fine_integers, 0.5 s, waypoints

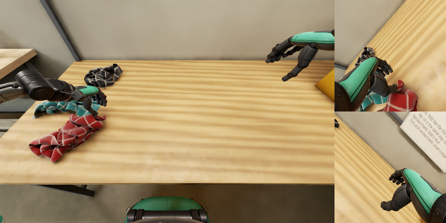R 510 -364 1057, 19 3 -98, 97 17 19, 70, tips 15 4 124, 21 89 125, 4 89 125, -13 90 122, -27 89 109. L 492 291 880, 0 0 -100, -96 29 0, 38, tips 15 -21 124, 21 -73 125, 4 -74 125, -12 -73 122, -27 -75 109. Base. Head 0 42. Camera 145 0 1272, 64 0 -77, 0 -100 0
50954,-36442,105739,19344,23010,2247,6971,1505,449,12420,2102,8911,12532,369,8928,12532,-1257,8959,12201,-2732,8899,10924,49182,29127,87975,18671,-25240,21,3780,1506,-2080,12425,2102,-7288,12498,414,-7432,12493,-1201,-7347,12194,-2721,-7524,10906,0,0,0,-11,7315

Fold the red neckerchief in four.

50930,-36439,105753,19372,23001,2226,6962,1504,420,12419,2095,8848,12530,375,8919,12533,-1250,8895,12200,-2716,9045,10880,49399,29108,84767,18682,-25248,44,3115,1525,-2350,12427,2099,-7084,12534,415,-7128,12431,-1295,-7071,12194,-2721,-7378,10906,-1,8,0,-11,7311
